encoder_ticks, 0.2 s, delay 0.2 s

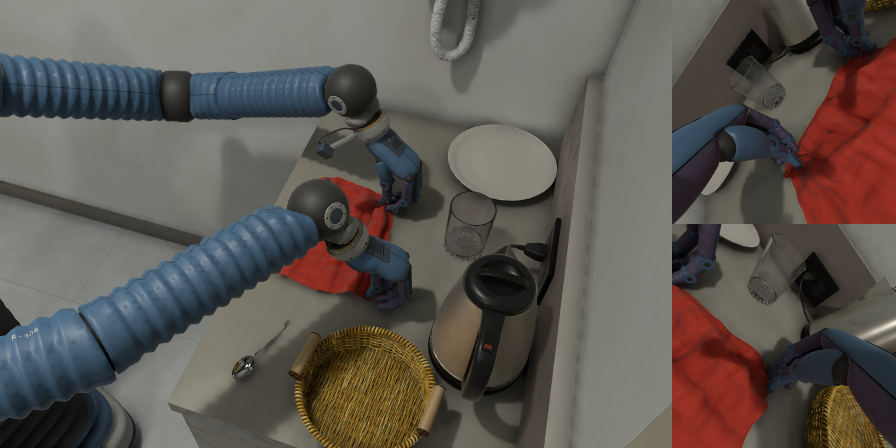R joints 95 -17 -93 52 -120 64 -126, 807 433 777, -4 -2 -100, 92 39 -5, 0, tips 15 32 144, 24 46 142, 6 47 142, -11 49 138. L joints 34 54 -3 97 52 -83 9, 738 625 777, -5 0 -100, -100 -2 5, 2, tips 15 -32 144, 23 -49 142, 6 -49 142, -11 -48 138. Torso joints 233. Camera 1013 -76 1613, -31 56 -77, 88 48 -1
3125,1850,995,2641,688,2776,615,0,15,32,144,24,46,142,6,47,142,-11,49,138,2436,2661,2011,3152,2635,1104,2146,2,15,-32,144,23,-49,142,6,-49,142,-11,-48,138,233

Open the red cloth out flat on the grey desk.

3124,1842,996,2622,692,2771,603,30,15,18,144,23,64,143,6,64,142,-11,64,137,2448,2657,2004,3142,2631,1105,2141,31,15,-18,145,23,-65,142,6,-64,142,-11,-65,138,233
